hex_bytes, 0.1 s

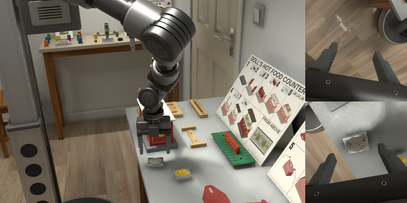R -18 625 957, 0 100 0, 100 0 -1, 80. L -88 450 1611, 0 100 0, -65 0 -76, 68. Base. Camera 691, -2 42 91, 100 4 0

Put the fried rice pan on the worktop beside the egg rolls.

7FE80080A80080080045D80080080080080080061C800800800
